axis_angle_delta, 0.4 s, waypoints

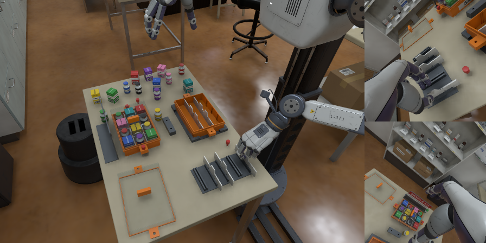R 520 11 461, 0 0 -100, 100 0 0, 96, tips 15 -12 123, 21 106 124, 4 106 125, -13 107 122, -28 104 102. L 340 218 71, 0 0 -100, -100 4 0, 20, tips 14 -29 124, 23 -64 125, 6 -64 125, -10 -41 66, -21 -39 59. Base. Camera 769 579 761, -30 -62 -72, -90 43 0

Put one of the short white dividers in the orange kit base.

right position: 0.0 0.0 0.0
left position: 0.0 -0.1 -1.5; gripper: 1.0; thumb: 0.1 -0.4 0.0; index: 0.0 0.6 0.0; middle: 0.0 0.6 0.0; ring: 0.0 0.0 -0.1; little: 0.0 0.0 0.0
base: 0.0 0.0 0.0
